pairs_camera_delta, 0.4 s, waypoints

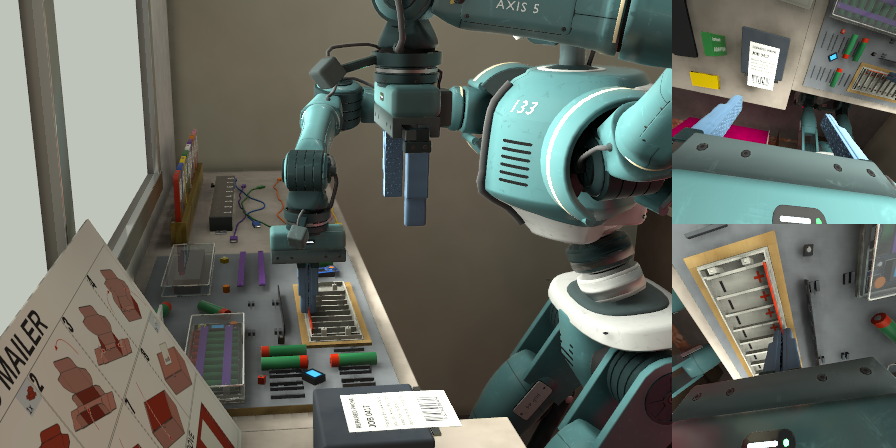R -43 123 1214, 0 96 27, -99 3 -10, 1. L 70 -27 826, 0 96 27, -11 -27 96, 110. Base. Camera 485, 0 -96 -27

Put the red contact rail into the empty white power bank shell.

R: rotation rx=+0.0 ry=+0.0 rz=-0.1 grip=+10 | L: position x=+0 y=+0 z=+0 | base forward=+0 left=+0 turn_left=+0.0
